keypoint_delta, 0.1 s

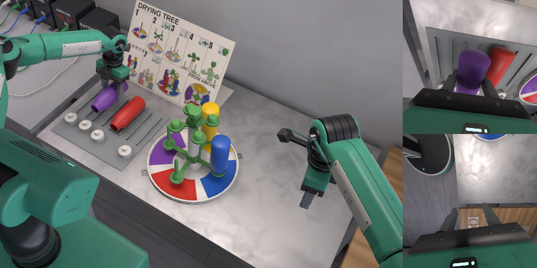R 277 810 487, 1 100 -1, 39 1 92, 60. L -275 1060 1024, -11 97 -21, 84 -3 -54, 55. Base. Camera 1141, 3 78 63, 100 -4 0

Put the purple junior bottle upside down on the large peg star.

L502471485511498507535508506 B500500500
